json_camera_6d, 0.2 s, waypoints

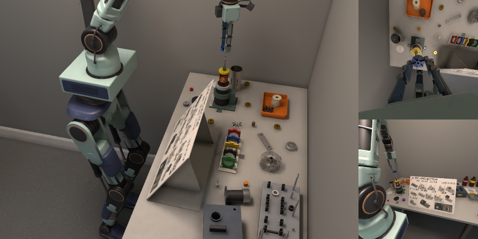R 191 -308 1541, 1 75 66, 17 65 -74, 39. Base. Camera 1109, 0 -75 -66
{"arm": {"position": [0.191, -0.308, 1.541], "rotation": [0.986, -0.116, 0.121, 0.167, 0.653, -0.739], "gripper": 0.039}, "base": [0.000, 0.000, 0.000]}

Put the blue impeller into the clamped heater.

{"arm": {"position": [0.195, -0.299, 1.560], "rotation": [0.985, -0.123, 0.123, 0.174, 0.657, -0.734], "gripper": 0.001}, "base": [0.000, 0.000, 0.000]}
